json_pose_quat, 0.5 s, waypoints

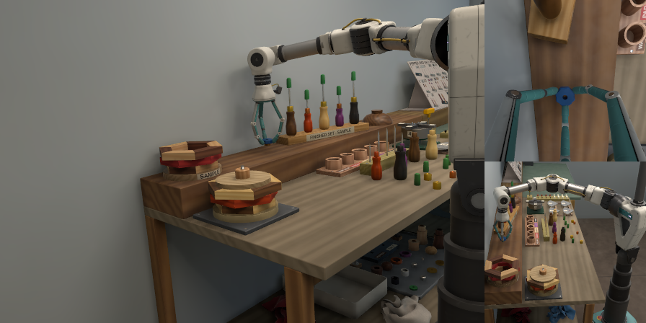R 648 -484 131, 1 -7 -100, -60 80 -6, 34, tips 0 -24 198, 20 11 199, -20 12 199. Base. Camera 78 956 403, 41 -88 -22, -91 -41 -7
{"arm": {"position": [0.648, -0.484, 0.131], "rotation": [0.004, 0.318, -0.947, 0.035], "gripper": 0.034, "thumb": [0.000, -0.024, 0.198], "index": [0.020, 0.011, 0.199], "middle": [-0.020, 0.012, 0.199]}, "base": [0.000, 0.000, 0.000]}

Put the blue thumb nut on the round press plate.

{"arm": {"position": [0.625, -0.384, 0.141], "rotation": [-0.016, 0.771, -0.637, 0.029], "gripper": 0.019, "thumb": [0.000, -0.007, 0.193], "index": [-0.003, -0.002, 0.190], "middle": [0.003, -0.002, 0.190]}}
